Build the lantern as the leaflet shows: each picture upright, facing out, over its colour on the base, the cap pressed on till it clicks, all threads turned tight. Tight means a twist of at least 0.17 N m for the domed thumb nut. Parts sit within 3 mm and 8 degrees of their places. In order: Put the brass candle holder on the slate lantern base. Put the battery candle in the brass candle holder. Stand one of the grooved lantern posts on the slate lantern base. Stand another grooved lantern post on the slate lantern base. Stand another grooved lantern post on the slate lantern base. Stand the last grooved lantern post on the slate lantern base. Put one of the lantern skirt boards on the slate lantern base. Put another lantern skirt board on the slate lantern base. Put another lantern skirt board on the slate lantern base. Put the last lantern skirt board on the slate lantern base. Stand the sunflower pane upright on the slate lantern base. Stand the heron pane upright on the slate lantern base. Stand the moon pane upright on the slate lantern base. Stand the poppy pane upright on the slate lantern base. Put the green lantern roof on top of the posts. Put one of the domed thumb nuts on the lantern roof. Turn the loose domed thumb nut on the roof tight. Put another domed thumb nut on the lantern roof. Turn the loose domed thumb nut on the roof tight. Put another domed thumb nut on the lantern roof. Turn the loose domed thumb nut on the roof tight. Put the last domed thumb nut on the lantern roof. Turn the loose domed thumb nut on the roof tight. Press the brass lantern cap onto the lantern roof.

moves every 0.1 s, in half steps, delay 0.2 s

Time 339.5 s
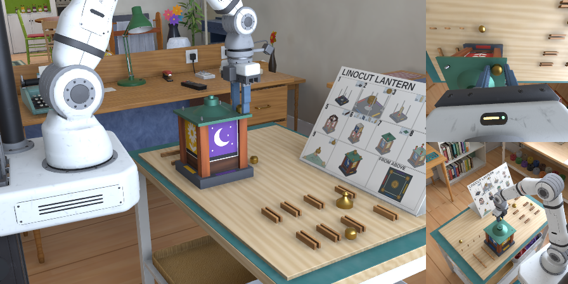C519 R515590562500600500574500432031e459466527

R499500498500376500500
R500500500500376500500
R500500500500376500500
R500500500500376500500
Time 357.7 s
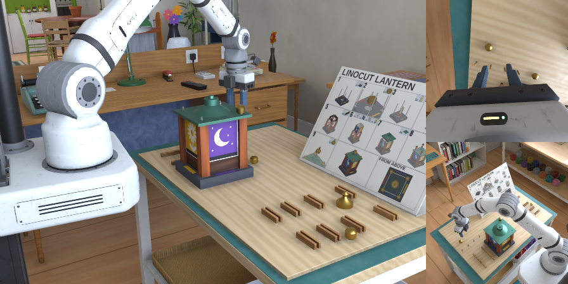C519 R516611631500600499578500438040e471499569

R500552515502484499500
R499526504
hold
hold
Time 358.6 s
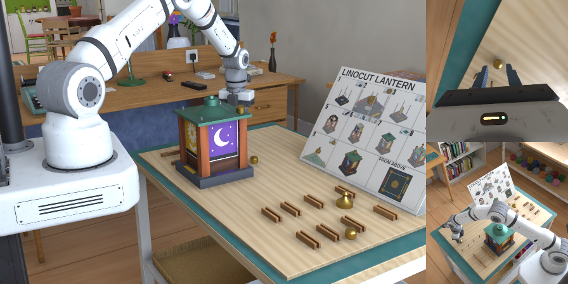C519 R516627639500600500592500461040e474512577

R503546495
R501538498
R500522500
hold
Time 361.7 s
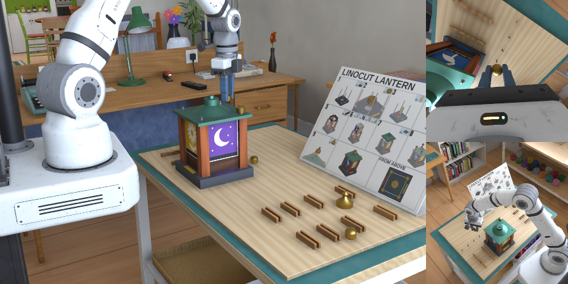C519 R507593607500600500543500590023e461477550

R486454448500428500500
R486460448500430500500
R485482454500434500500
R489506460498442501500
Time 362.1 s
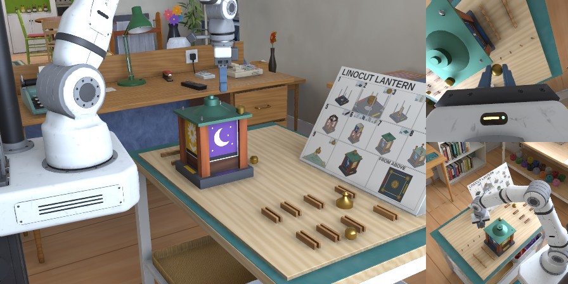C519 R504583596500600500493500600023e455469540

R493528473498460501500
R497534488500480500500
R499524496
R500510500
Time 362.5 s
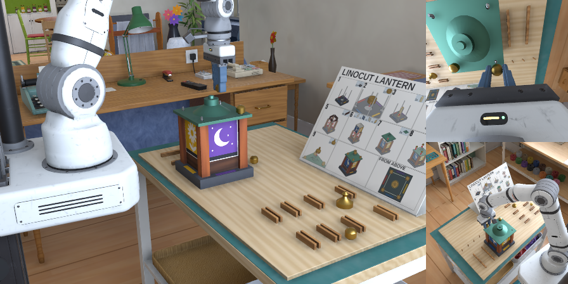C519 R502584588500600499453500588023e453467535

hold
hold
R500508500
R500518500
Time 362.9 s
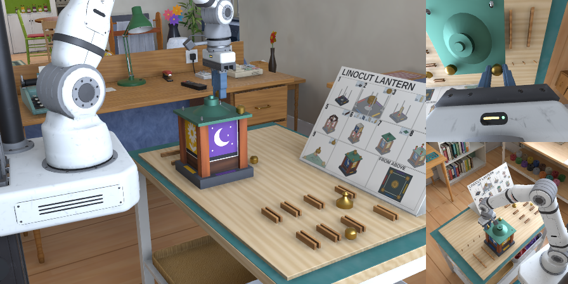C519 R502586588500600500452500588023e453467536

R500522500
R500518500500508500500
R499510498500548500500
R499504498500592500500
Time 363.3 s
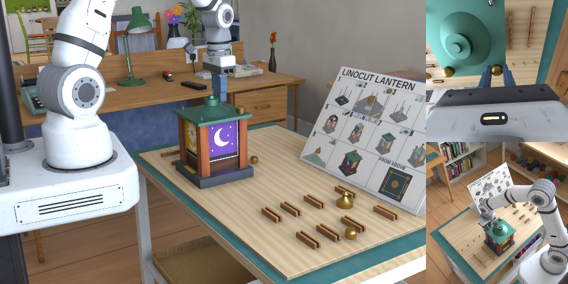C519 R502589588500600499452500588024e455468537

R499504498500618500500
R499504498500624500500
R499504498498624501500
R499504498498624501500
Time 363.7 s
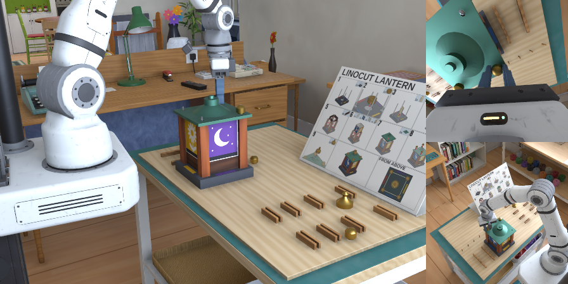C519 R502590588500600500504500600023e455468538

R499504498500624500500
R499504498500624500500
R499504498498622501500
R499504498500622500500
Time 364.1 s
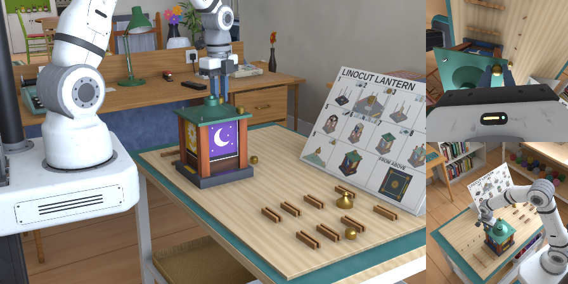C519 R502590588500600500585500552023e455468538

R499504498500624500500
R499504498501624502500
R499504498501624502500
R499504498500624500500
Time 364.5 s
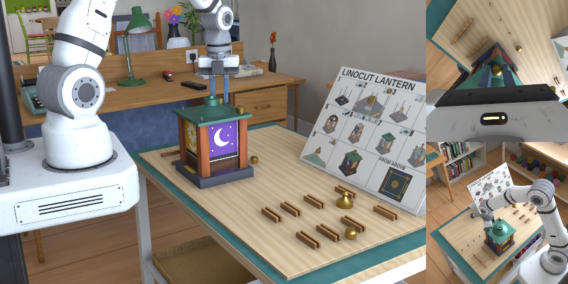C519 R502590588500600500598500479023e455468538

R499504498498624501500
R499504498501624502500
R499504498500624500500
R499504498500624500500
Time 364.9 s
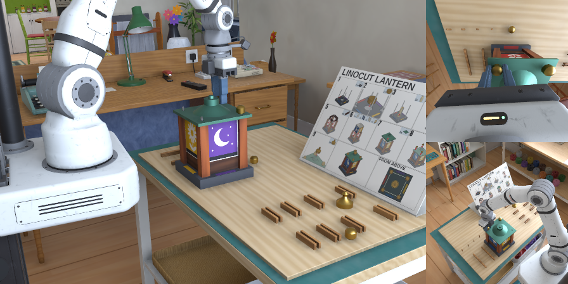C519 R502590588500600500536500407023e455468538

R499504498500622500500
R499504498500622500500
R499504498501624502500
R499504498501624502500
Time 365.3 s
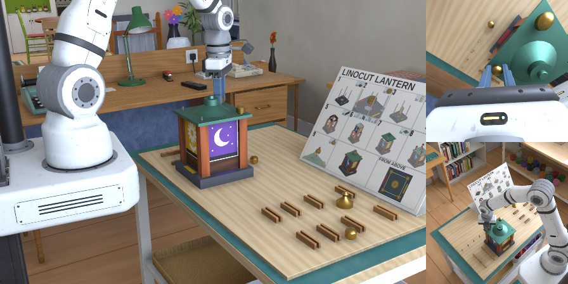C519 R502590588500600500462500407023e455468538

R499504498500624500500
R499504498498624501500
R499504498498624501500
R499504498500616500500
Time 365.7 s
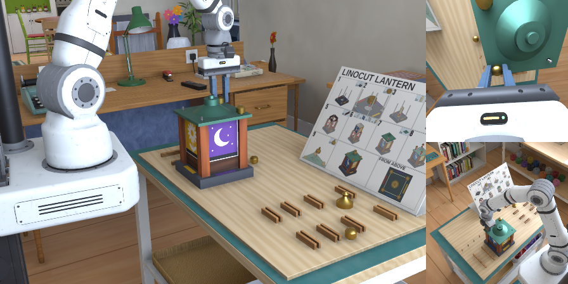C519 R502590588500600500405500469023e455469538

R499504498500576500500
hold
hold
hold
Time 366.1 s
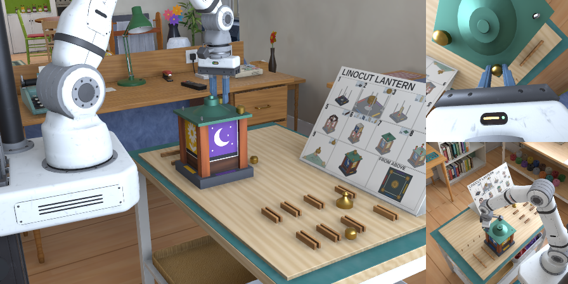C519 R502590588500600500409500542023e455468538

R499502498498500501510
R499500498498492501508
R500500500500452500500
R500498500500406500500
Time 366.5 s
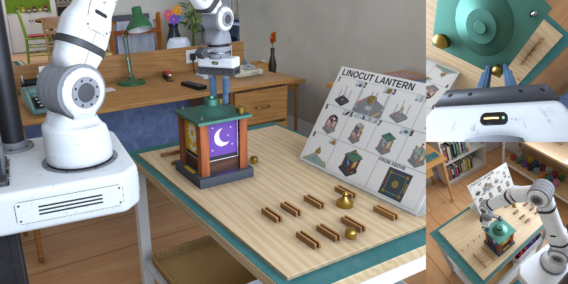C519 R502590588500600499410500544030e455469538

R500498500500382500500
R500500500500376500500
R500500500500376500500
R500500500500376500500
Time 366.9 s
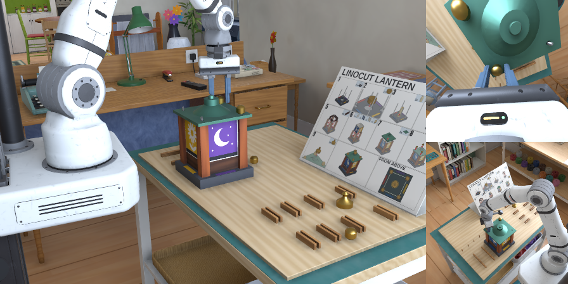C519 R502590588500600499402500480031e455469538

R500500500501376502500
R500500500501376502500
R500500500500376500500
R500500500500376500500
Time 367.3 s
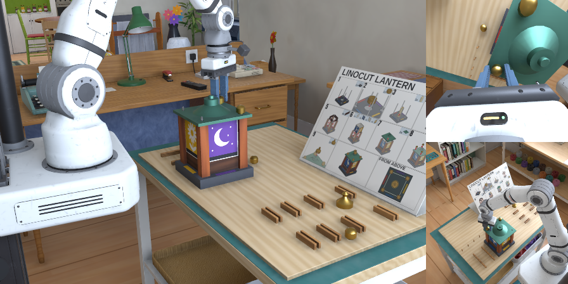C519 R502590588499600499453499412031e455469538

R498500501500376500500
R500500500500376500500
R499498498500374500500
R499498498500374500500
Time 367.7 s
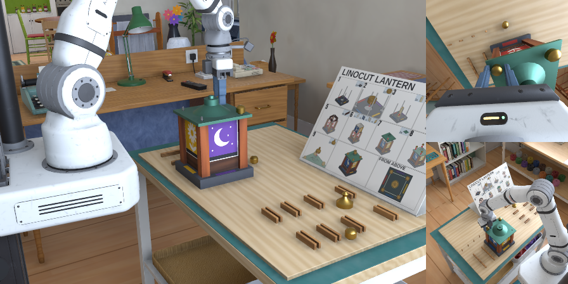C519 R502590588500600499539500408031e455469538

R500500500500376500500
R500500500500376500500
R500500500500376500500
R500500500500376500500
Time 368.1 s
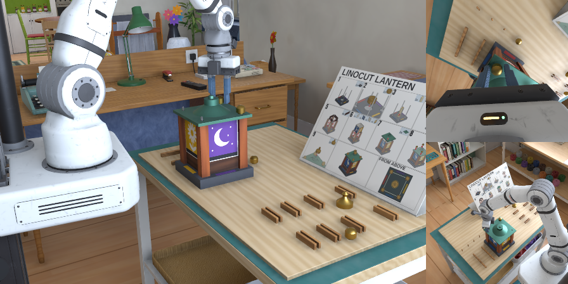C519 R502590588500600499596500472031e455469538

R500500500500376500500
R500500500500376500500
R500500500500376500500
R500500500500384500482
